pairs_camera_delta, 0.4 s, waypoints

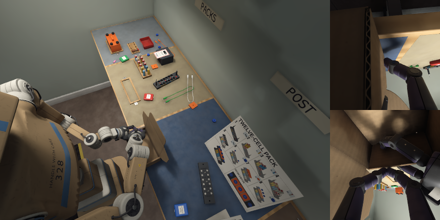R -161 122 998, -7 -18 98, -100 5 -6, 0, tips 0 -2 145, 0 8 147. L -167 141 1062, 65 4 76, -42 -81 40, 2, tips 0 3 144, 0 -16 144. Base. Camera 1869, 3 -50 -86

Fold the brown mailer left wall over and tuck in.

R: position x=+1 y=+12 z=+11 rotation rx=-0.4 ry=+0.1 rz=+0.0 thumb thumb_x=+0 thumb_y=+19 thumb_z=-13 index index_x=+0 index_y=-33 index_z=-23 | L: position x=-1 y=+0 z=+0 rotation rx=+0.0 ry=+0.0 rz=-0.1 grip=-2 thumb thumb_x=+0 thumb_y=-29 thumb_z=-23 index index_x=+0 index_y=+34 index_z=-19 | base forward=+0 left=+0 turn_left=+0.0
